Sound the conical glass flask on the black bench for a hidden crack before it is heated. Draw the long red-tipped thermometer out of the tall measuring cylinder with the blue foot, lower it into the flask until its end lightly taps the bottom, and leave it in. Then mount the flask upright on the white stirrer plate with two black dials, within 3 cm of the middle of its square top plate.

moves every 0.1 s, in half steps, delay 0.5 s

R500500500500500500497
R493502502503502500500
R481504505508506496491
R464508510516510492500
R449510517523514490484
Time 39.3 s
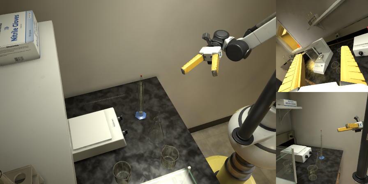C546 R562646417444507417426540553111e644568417

R436514521527518488500
R429516524530522488493
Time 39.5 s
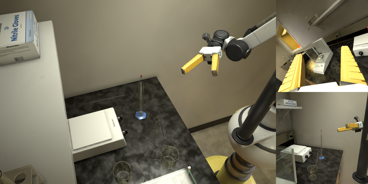C546 R561646417444507417426540554111e644568417

R427516522530524488500
R429514524531524489492
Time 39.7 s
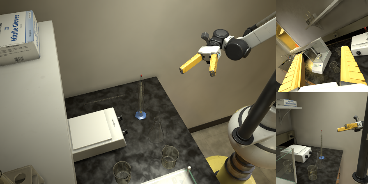C546 R558647418442513420428539558103e646568415

R428514525533524487500
R431514525531524486493
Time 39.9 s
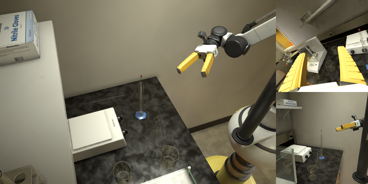C546 R553648419439520423432537563095e647567413

R431516525531524486500
R428516525533524487494
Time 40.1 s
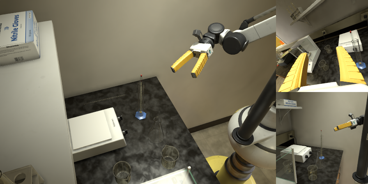C546 R546650421435530430438533571088e649567410

R428514525531522489500
R433514524530522488497
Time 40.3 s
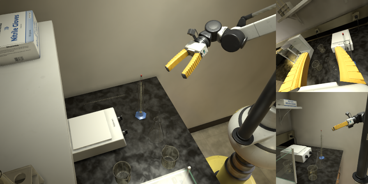C546 R536651424431543441447525581080e652567407

R447510520525518491500
R460506512519514495500
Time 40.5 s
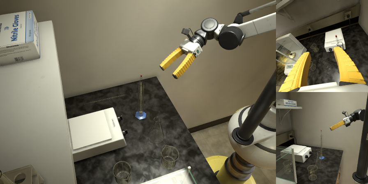C546 R531653426430550449452521585074e652567406

R480504507510508497500
R492502504504506498500
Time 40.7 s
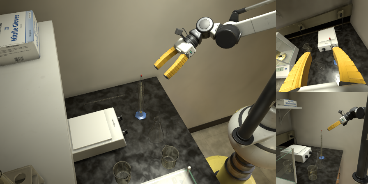C546 R522655429429560463461511592068e651567406

R498500503
hold
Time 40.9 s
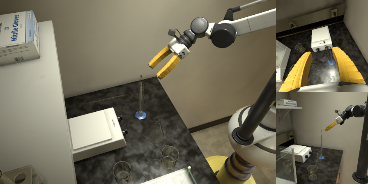C546 R517656431430565471466506594066e650567406

hold
R494506498
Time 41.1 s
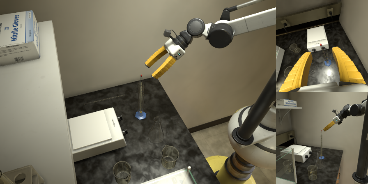C546 R514656432430568477470501595066e649567407

R486514495502500501495
R473524492
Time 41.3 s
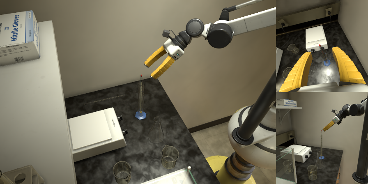C546 R513656432430568479471500596066e649567407

R466532489500498500485
R463534489
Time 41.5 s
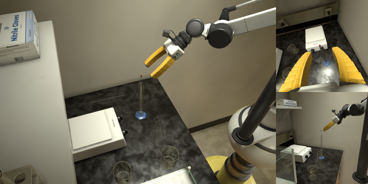C546 R513656432430568479472500596066e649567407

R467532490500500500476
R473524492
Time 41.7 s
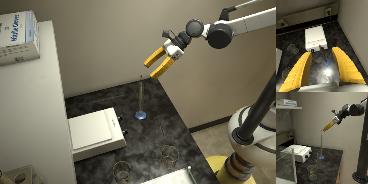C546 R512658432430568479472500596066e647567407

R479520491
R485514496
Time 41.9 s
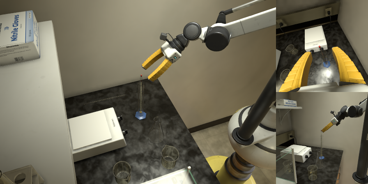C546 R509660431430568479472500596066e646567408

R494506498
hold
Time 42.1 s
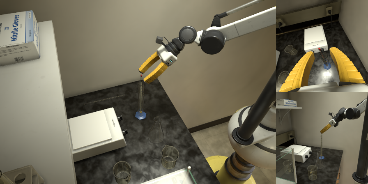C546 R505664430430568479471500596047e640568410

R501500498500500500460
R500500500
